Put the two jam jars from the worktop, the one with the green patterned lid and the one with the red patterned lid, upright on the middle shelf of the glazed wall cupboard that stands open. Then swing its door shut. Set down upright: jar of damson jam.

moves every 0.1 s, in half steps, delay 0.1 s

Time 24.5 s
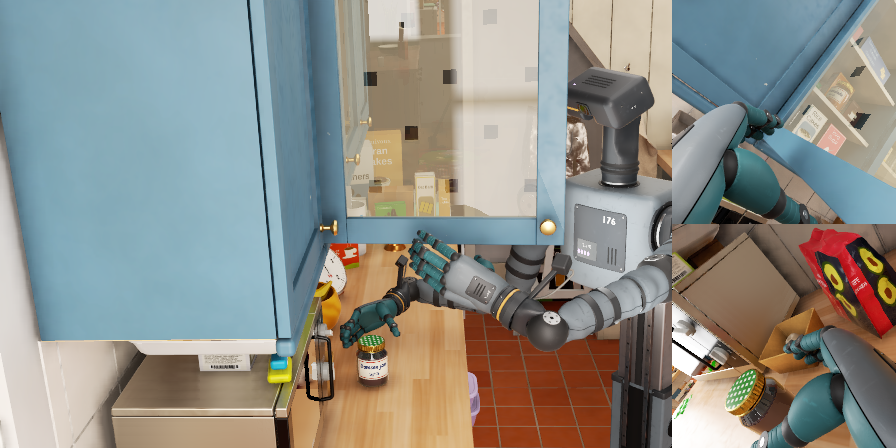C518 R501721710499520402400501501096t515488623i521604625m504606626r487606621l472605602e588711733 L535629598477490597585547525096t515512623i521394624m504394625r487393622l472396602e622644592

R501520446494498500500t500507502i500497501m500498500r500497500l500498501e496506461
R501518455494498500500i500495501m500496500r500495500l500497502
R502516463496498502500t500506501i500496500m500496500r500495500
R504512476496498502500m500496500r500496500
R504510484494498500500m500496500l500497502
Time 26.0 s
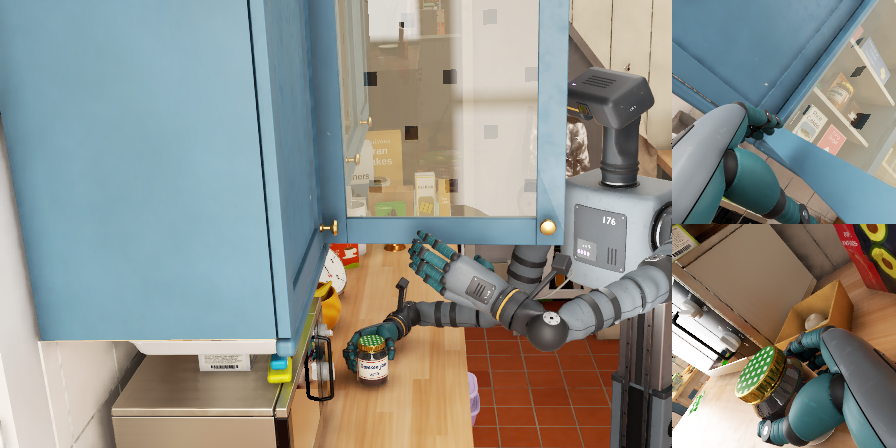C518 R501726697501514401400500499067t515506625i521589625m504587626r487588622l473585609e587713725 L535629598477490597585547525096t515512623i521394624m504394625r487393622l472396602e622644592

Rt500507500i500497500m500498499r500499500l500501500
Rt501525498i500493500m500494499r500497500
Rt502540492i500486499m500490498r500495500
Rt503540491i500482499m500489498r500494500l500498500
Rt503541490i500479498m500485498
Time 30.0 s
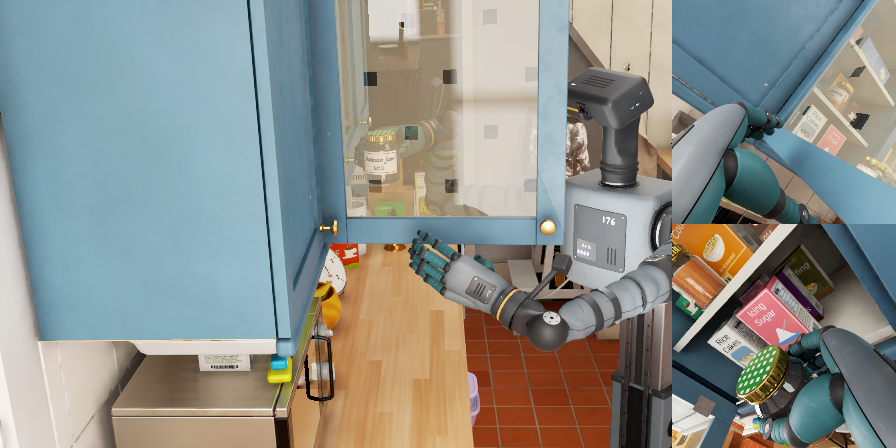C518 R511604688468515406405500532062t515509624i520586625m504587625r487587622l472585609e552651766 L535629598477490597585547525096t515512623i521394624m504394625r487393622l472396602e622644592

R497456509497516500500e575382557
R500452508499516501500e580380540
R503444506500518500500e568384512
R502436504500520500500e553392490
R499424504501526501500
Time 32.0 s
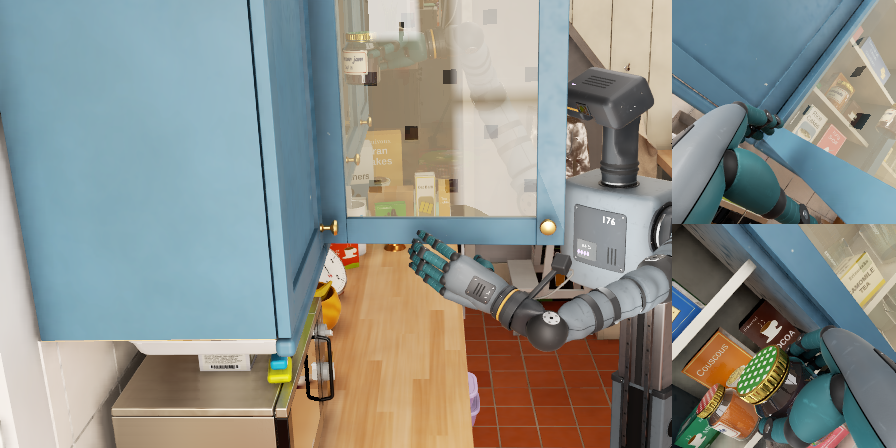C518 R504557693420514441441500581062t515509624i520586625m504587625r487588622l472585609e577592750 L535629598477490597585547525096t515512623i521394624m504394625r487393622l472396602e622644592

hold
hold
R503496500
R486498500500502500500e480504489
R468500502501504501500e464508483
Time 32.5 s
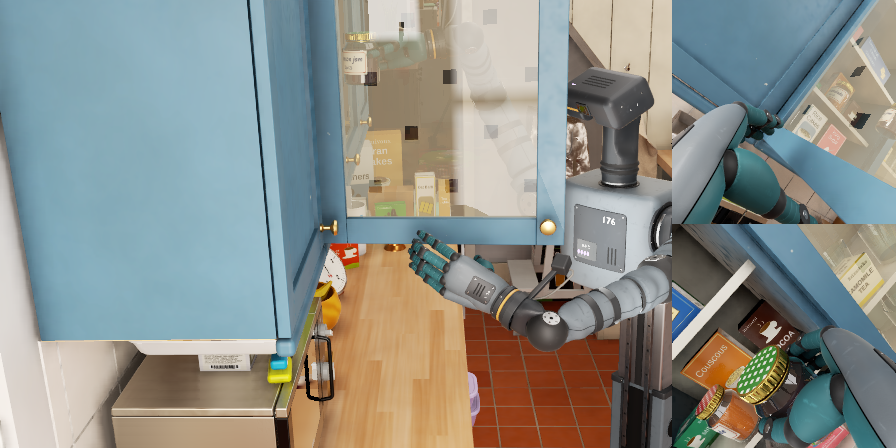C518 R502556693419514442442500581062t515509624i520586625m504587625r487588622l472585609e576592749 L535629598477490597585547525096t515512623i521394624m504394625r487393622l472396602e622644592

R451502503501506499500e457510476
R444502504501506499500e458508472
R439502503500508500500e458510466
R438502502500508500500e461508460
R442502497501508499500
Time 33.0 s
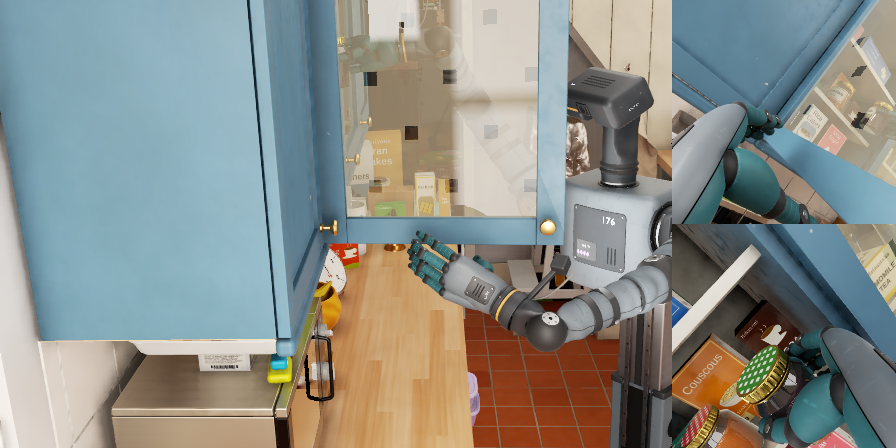C518 R485558694416516448447500585062t515509624i520586625m504587625r487588622l472585609e565594742 L535629598477490597585547525096t515512623i521394624m504394625r487393622l472396602e622644592

R449502496501508501500
R457502496501508501500
R463504495500506500500e472510460
R472506495500504500500e474512467
R480510498e482510478
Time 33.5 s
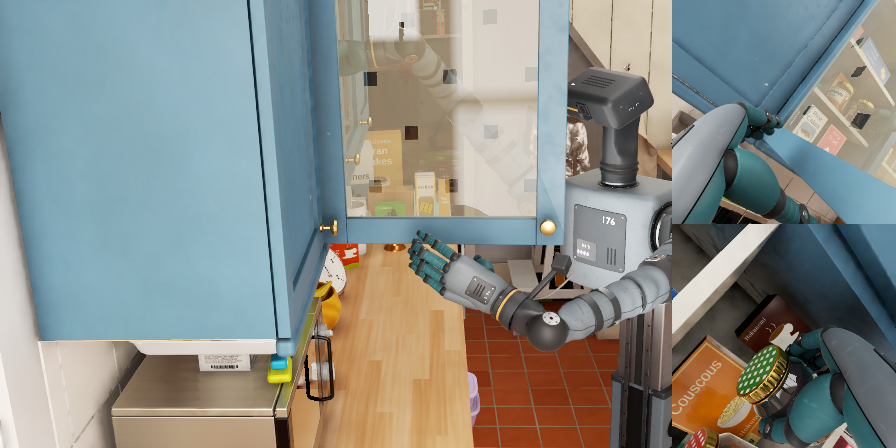C518 R471560693413517453452500588062t515509624i520586625m504587625r487588622l472585609e559595733 L535629598477490597585547525096t515512623i521394624m504394625r487393622l472396602e622644592

R494508497
R501508499
hold
R508500500500502500500
R506500500
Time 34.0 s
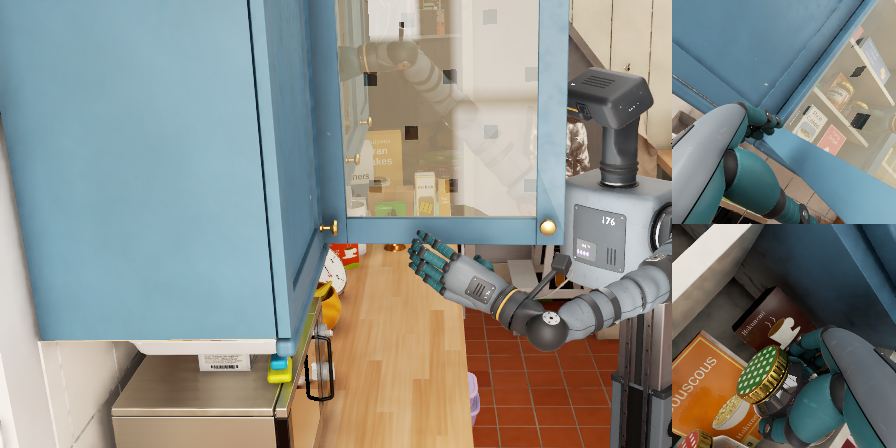C518 R469562693413516454453500588062t515509624i520586625m504587625r487588622l472585609e559596732 L535629598477490597585547525096t515512623i521394624m504394625r487393622l472396602e622644592

hold
R506502500t502528496i500487499m500490499r500496500l501499500
Rt500510500i500496500m500497500r500499500l500499500
Rt500499500i500501500m500501500r500501500l500501500
Ri500501500m500501500
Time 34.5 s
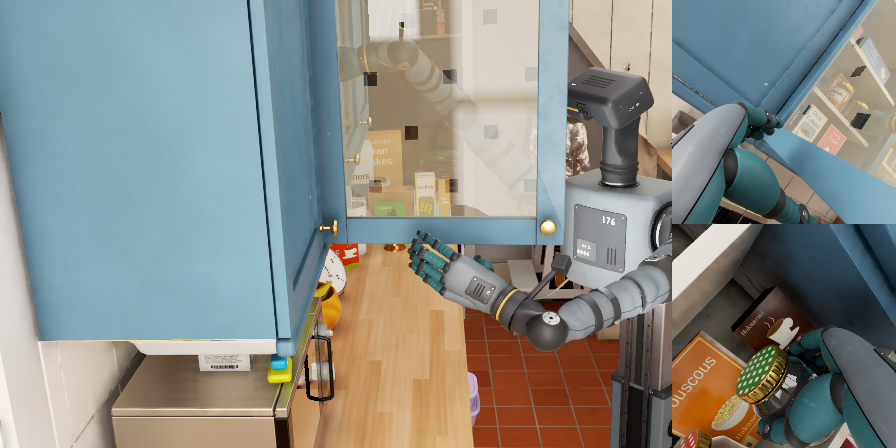C518 R469562693413516454453499588065t516507624i521587625m504588625r487588622l473585609e558596732 L535629598477490597585547525096t515512623i521394624m504394625r487393622l472396602e622644592

R504500498t499499500i500502500m500502500r500502500l500503500
Rt499499500i500502500m500502500r500503500
Rt499494500i500505500m500505500r500506500l500502500
Rt500492500i500508500m500507500r500507500l500504499
Rt500495500i500505500m500505500r500504500l500504499
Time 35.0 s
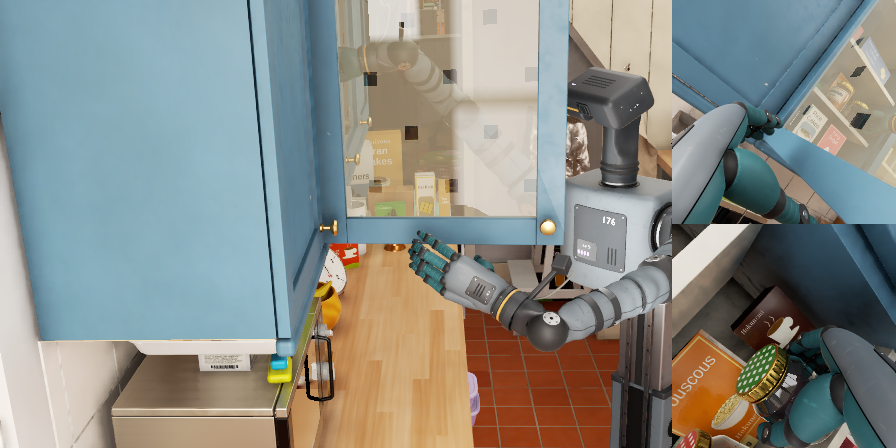C518 R469562692413517454453500588078t515501624i521593625m504594626r487595622l473590609e558596732 L535629598477490597585547525096t515512623i521394624m504394625r487393622l472396602e622644592

Ri500501500m500501500r500500499l500505498
R509498503t500497500i500502500m500502500r500502500l500506497
R521498506t500492500i500505501m500508500r500508500l500508497
R536498512t500490499i500510499m500511500
R551498515499498501500r500507500l499508496
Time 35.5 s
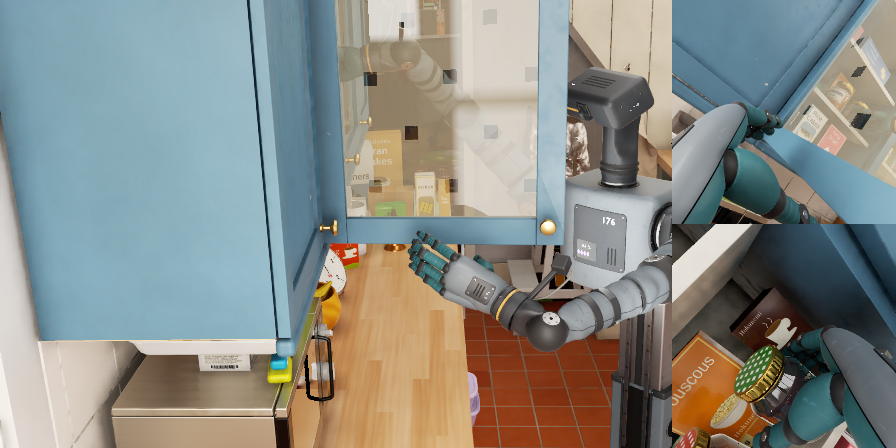C518 R473562694413517454453500588096t515491624i521602625m504603626r487602622l473599605e560596735 L535629598477490597585547525096t515512623i521394624m504394625r487393622l472396602e622644592

R564498517499494501500r500504500l499505497
R578502516499490504500
R588508514496484507500i500501500r500501500
R592516516495478509500
R591524520492472512500
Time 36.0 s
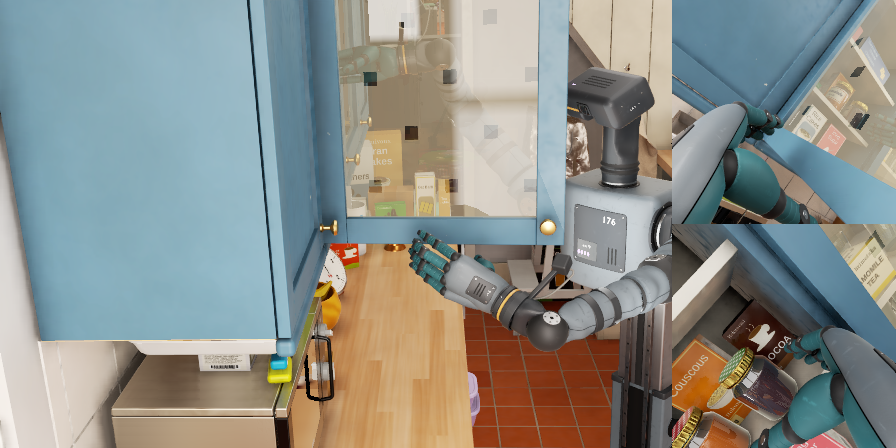C518 R494564698418510444443500582096t515488623i521605625m504606626r487607622l473601604e564602753 L535629598477490597585547525096t515512623i521394624m504394625r487393622l472396602e622644592

R587530527489468512500
R579534536489466512500
R568542548489468512500
R560548559488470510500
R547550572489474509500
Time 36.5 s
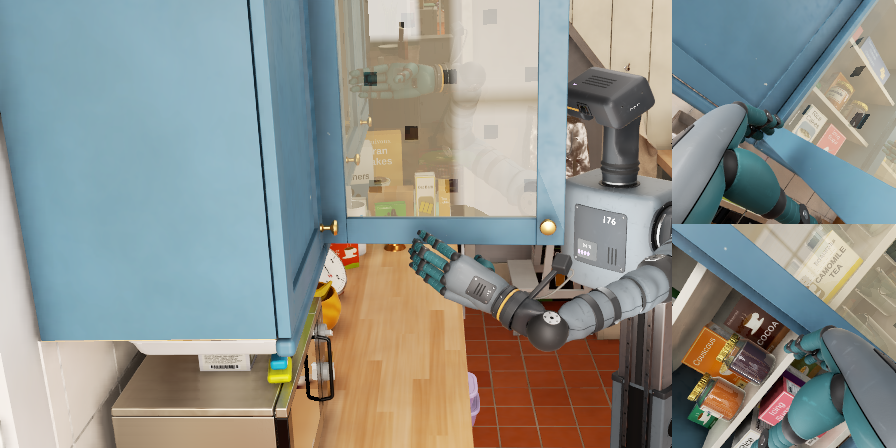C518 R514574709437494422422500563096t515488623i521604625m504606626r487607622l473601604e561630771 L535629598477490597585547525096t515512623i521394624m504394625r487393622l472396602e622644592

R535550580492482506500
R522544579494490503500
R512536572497494503500
R505528559499498501500
R503520547500502500500
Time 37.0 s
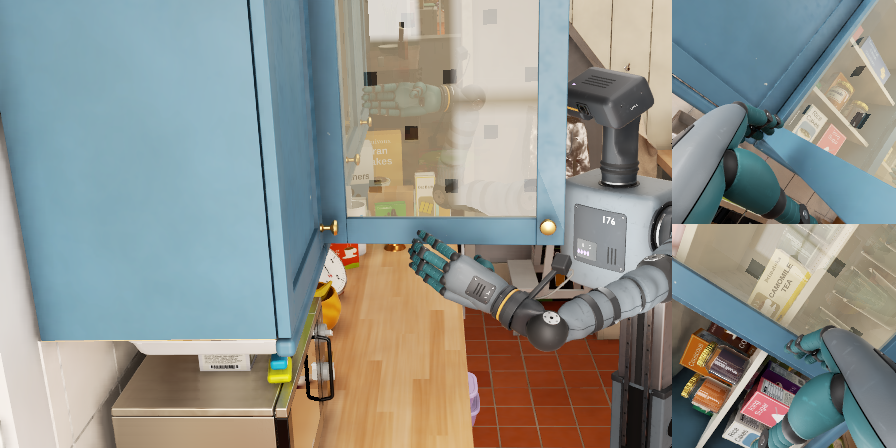C518 R519585729445487417417500555096t515488623i521604625m504606626r487607622l473601604e555656768 L535629598477490597585547525096t515512623i521394624m504394625r487393622l472396602e622644592

R504510525
hold
R503500500
hold
L507500504
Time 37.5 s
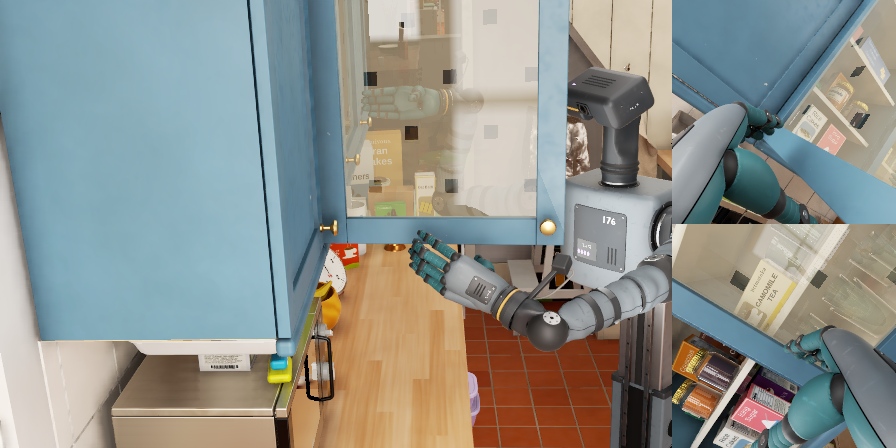C518 R518586732445488418417500556096t515488623i521604625m504606626r487607622l473601604e555658767 L535629598477490597585547525096t515512623i521394624m504394625r487393622l472396602e622644592

L513500518497504503500
L521498531495510506500
R506498500 L524500539495510506500
L522500540495510506500
L520500538496508507500
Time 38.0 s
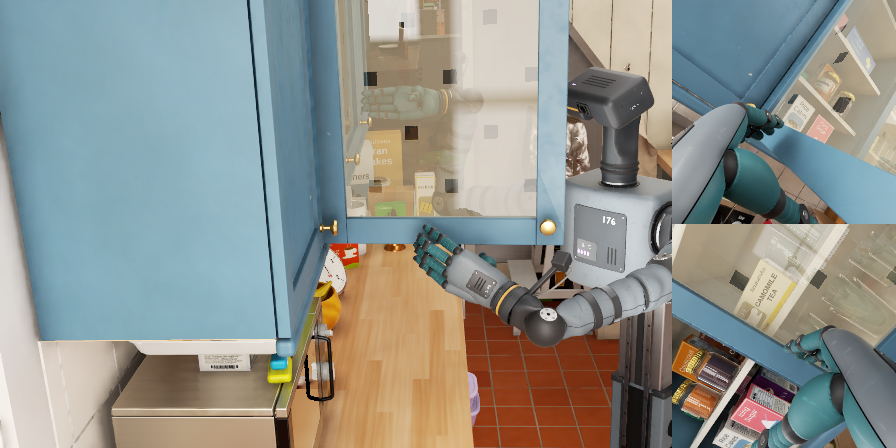C518 R518586732444488418417500556096t515488623i521604625m504606626r487607622l473601604e555658767 L539629606484493599584551517096t515512623i521394624m504394625r487393622l472396602e625643590

L515500539496508507500
L511502544495506506500
L509502555495506506500
L506500561493504507500
L503500561492502506500
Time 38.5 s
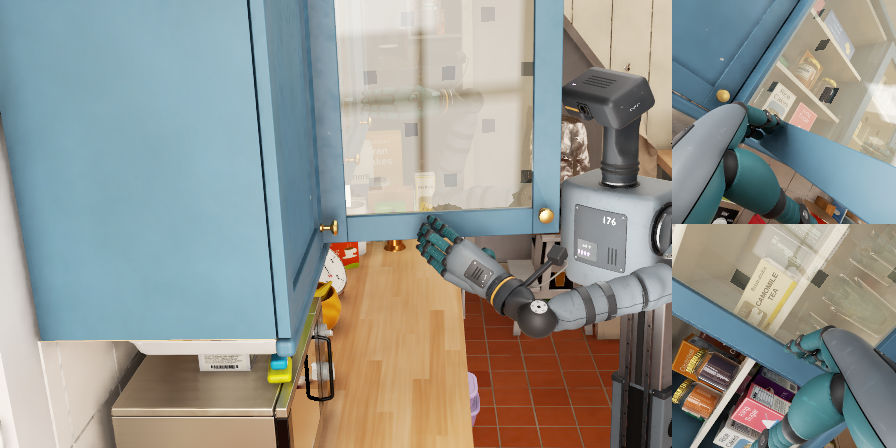C518 R519586732444488418417500556096t515488623i521604625m504606626r487607622l473601604e555658767 L540630619489497599582557511096t515512623i521394624m504393625r487393622l472396602e628642588

L500500561493500504500m500502500
L496502562493498504500
L491500563494496503500m500501500
L485500563494494503500
L482498563493492502500m500500501
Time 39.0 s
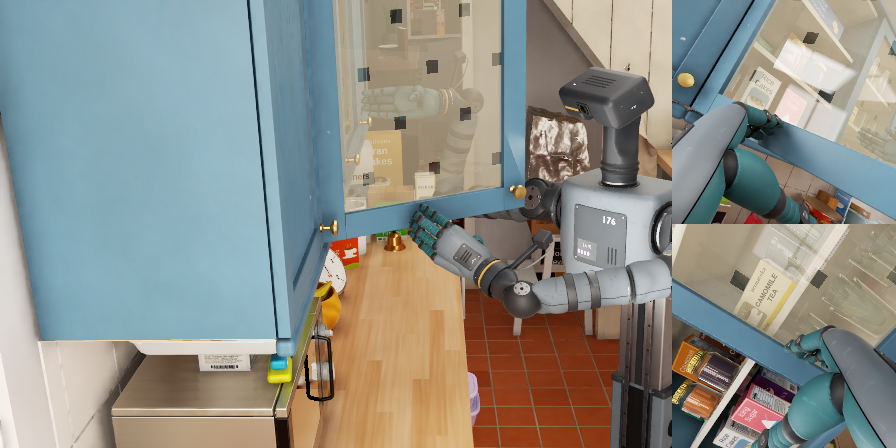C518 R518586732444488418417500556096t515488623i521604625m504606626r487607622l473601604e555658767 L537630636487503599579560509096t515512623i521394624m504394625r487393622l472396602e627641589

L479498563494490500500
L476498560494488500500
L473498555494488497500
L470496549496486496500
L469496545496486496500m500500499
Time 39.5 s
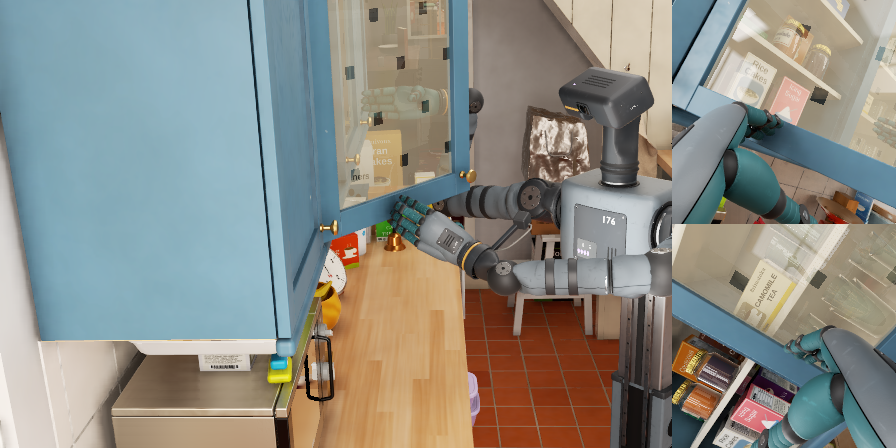C518 R518586733444488418417500556096t515488623i521604625m504606626r487607622l473601604e555658767 L528630652476508597579559514096t515512623i521394624m504394626r488393622l472396602e621641592

L469496542496488496500
L469496539496488496500
L468496533496488493500
L468496528496488493500
L471494525497488494500
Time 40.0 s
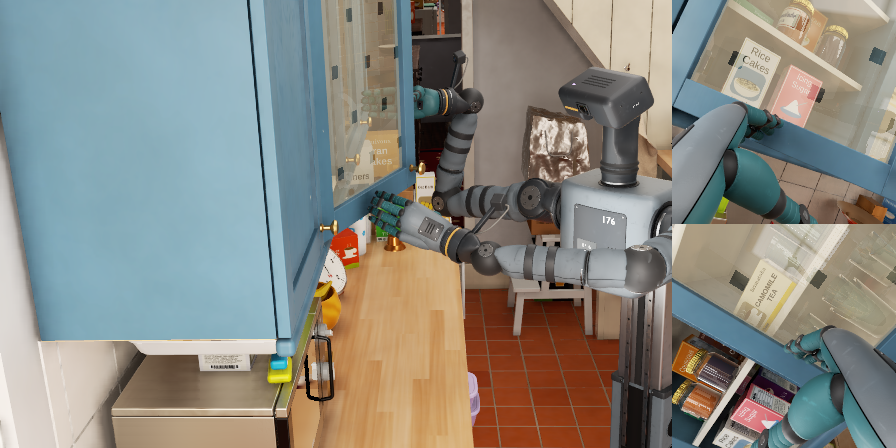C518 R518586732444488418417500556096t515488623i521604625m504606626r487607622l473601604e555658767 L517630662466514593580556521096t515512623i521394624m504394625r488393622l472396602e614641598

L472494521498490496500
L475496518498492496500
L475496515497492494500
L479494513497492494500
L482496510498492496500
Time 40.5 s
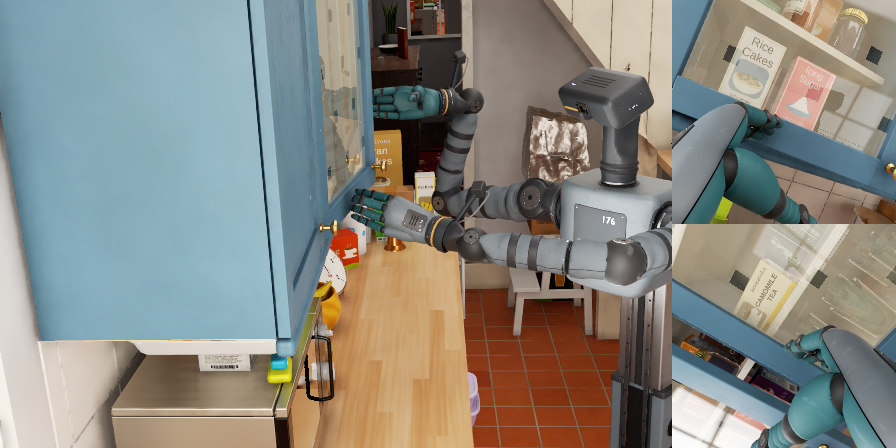C518 R518586732444488418417500556096t515488623i521604625m504606626r487607622l473601604e555658767 L509629666460518590581552526096t515512623i521394624m504394625r488393622l472396602e609640604

L485496508498494496500
L486496506498496496500
L490496505500496497500
L493498504500496497500
L493498504500498497500
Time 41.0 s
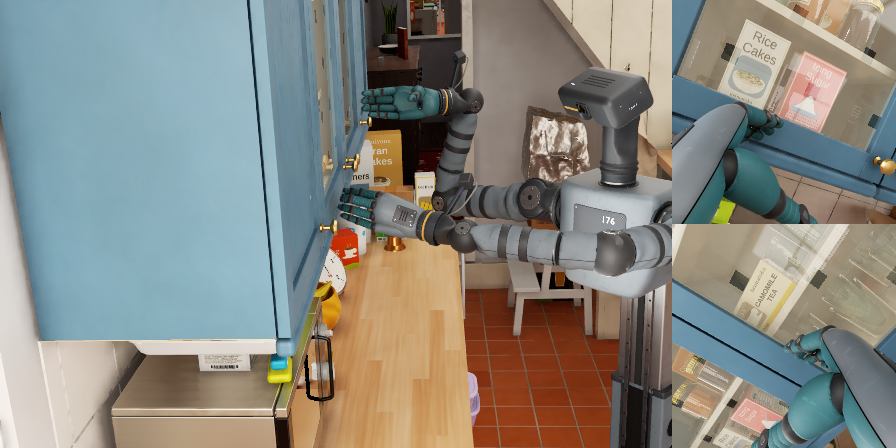C518 R518586732444488418417500556096t515488623i521604625m504606626r487607622l473601604e555658767 L504628668457520588582549529096t515512623i521394624m504394625r488393622l472396602e606637608

L494498503500498497500
hold
hold
hold
hold
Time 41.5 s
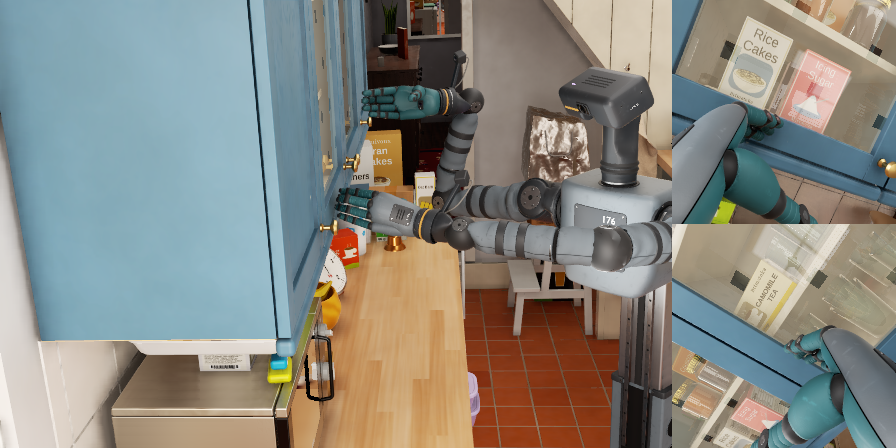C518 R519586732444488418417500556096t515488623i521604625m504606626r487607622l473601604e555658767 L503628668456521587582548530096t515512623i521394624m504394625r488394622l472396602e605636609

Lr499498500
L511500497
L529500489r499498499
L547498479
L560496471
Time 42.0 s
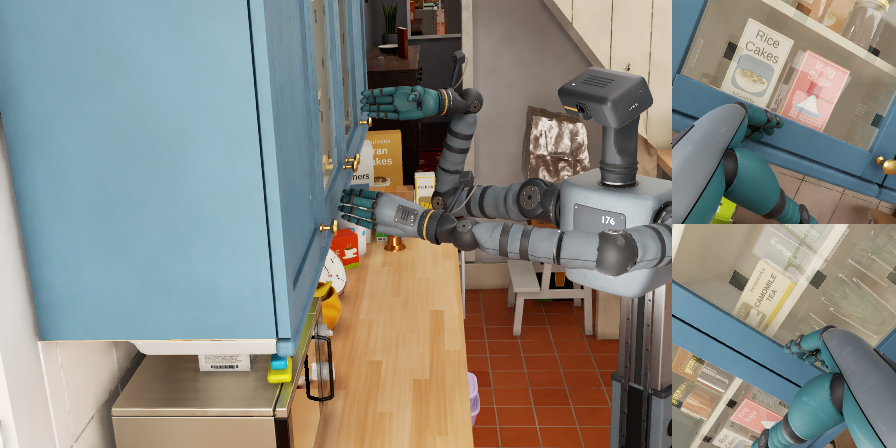C518 R518587733445488418417500556096t515488623i521604625m504606626r487607622l473601604e555658767 L508628666456521587583548530096t515512623i521394624m504394625r487393621l472396602e609638604

L566498471r500501500
L562500476
L552500480
L541500483
L528500488
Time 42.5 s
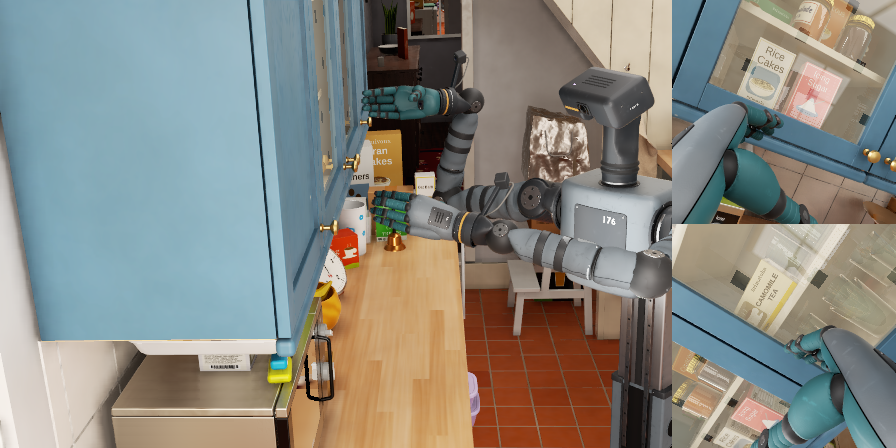C518 R519586732445488418417500556096t515488623i521604625m504606626r487607622l473601604e555658767 L522628659456521587582548530096t515512623i521394624m504394625r487393621l472396602e620643593

L515500495
hold
hold
hold
hold
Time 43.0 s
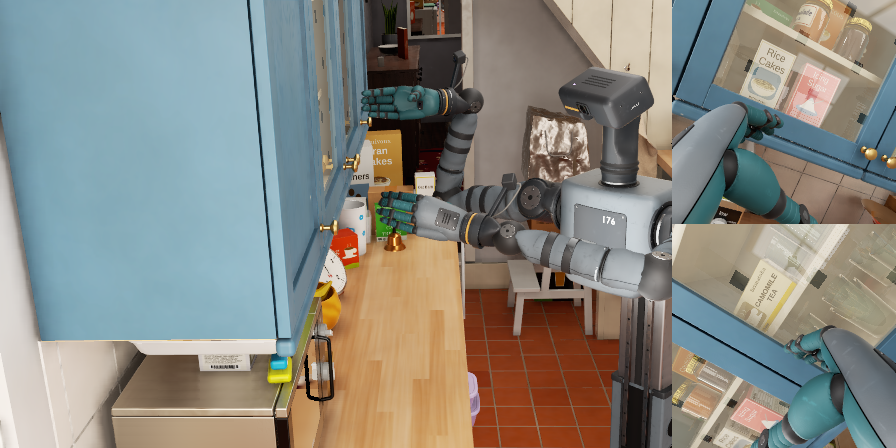C518 R518586732444488418417500556096t515488623i521604625m504606626r487607622l473601604e555658767 L523628659456521587583548530096t515512623i521394624m504394625r487393621l472396602e621643592

hold
hold
hold
hold
hold
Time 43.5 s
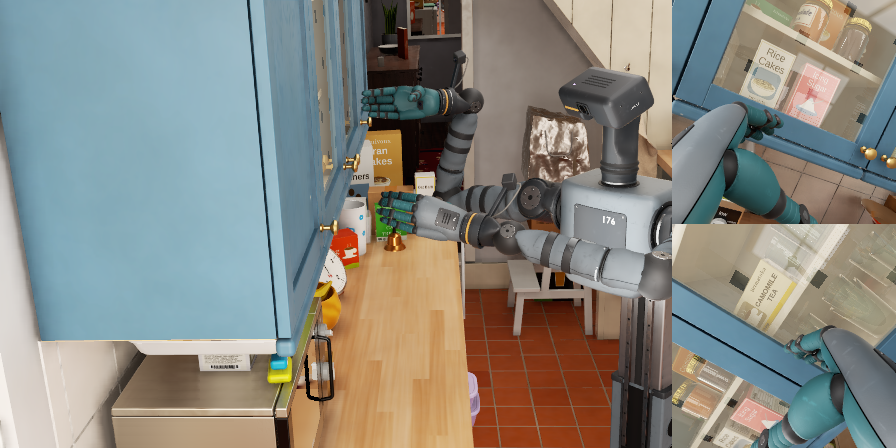C518 R518586732444488418417500556096t515488623i521604625m504606626r487607622l473601604e555658767 L523628659456521587583548530096t515512623i521394624m504394625r487393621l472396602e621643592

hold
hold
hold
hold
hold
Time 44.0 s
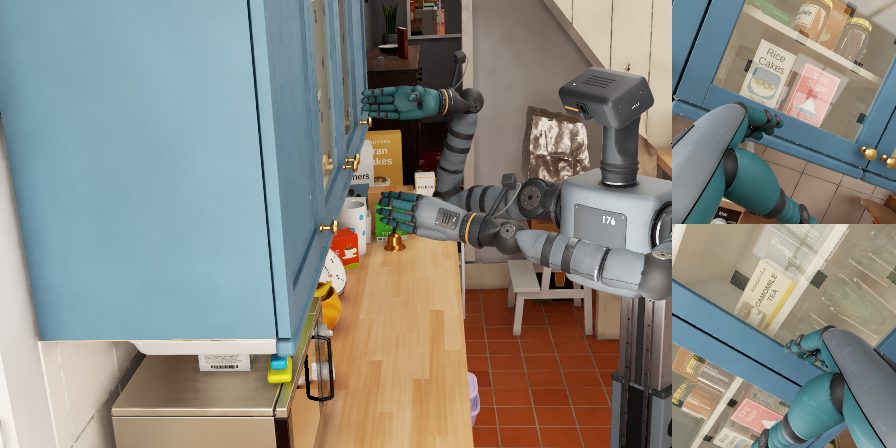C518 R518586732444488418417500556096t515488623i521604625m504606626r487607622l473601604e555658767 L523628659456521587583548530096t515512623i521394624m504394625r487393621l472396602e621643592

hold
hold
hold
hold
hold
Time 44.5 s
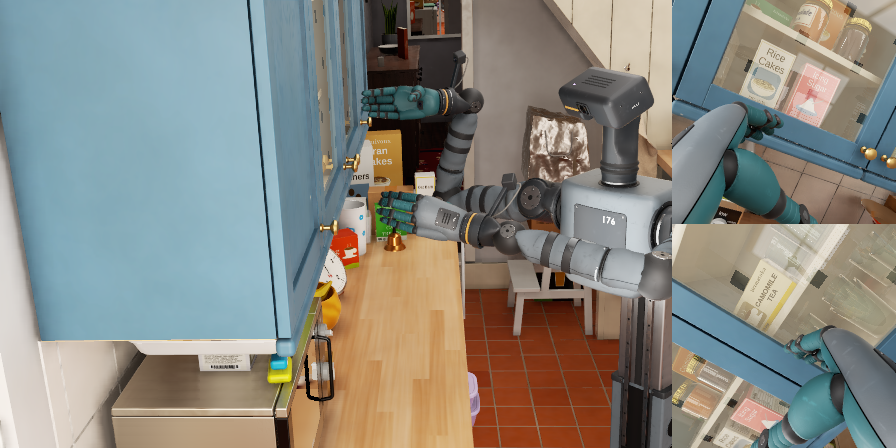C518 R518586732444488418417500556096t515488623i521604625m504606626r487607622l473601604e555658767 L523628659456521587583548530096t515512623i521394624m504394625r487393621l472396602e621643592

done
